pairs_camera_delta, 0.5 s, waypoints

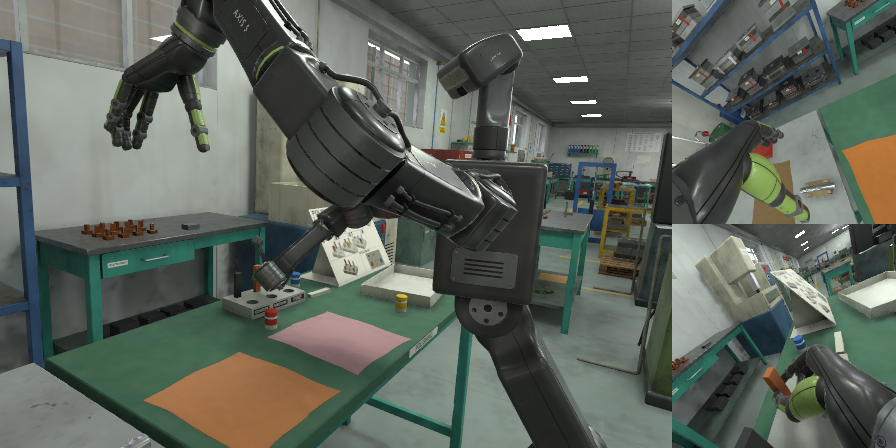R -243 164 1337, -68 31 66, 65 -17 74, 5, tips 15 35 123, 15 66 126, 7 45 63, -10 43 56, -22 42 51. L -239 -115 609, -4 99 16, 95 9 -30, 96, tips 15 12 123, 21 -106 124, 4 -106 125, -13 -107 122, -28 -104 102. Base. Camera 472, 5 -99 -16

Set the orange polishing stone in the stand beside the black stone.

R: position x=+0 y=+11 z=+1 rotation rx=-0.1 ry=+0.2 rz=-0.2 grip=-1 thumb thumb_x=+0 thumb_y=-1 thumb_z=+0 index index_x=+0 index_y=+1 index_z=+0 middle middle_x=+0 middle_y=+0 middle_z=+0 ring ring_x=+0 ring_y=+0 ring_z=+0 little little_x=+0 little_y=+0 little_z=+0 | L: position x=+0 y=+0 z=+0 | base forward=+0 left=+0 turn_left=+0.0
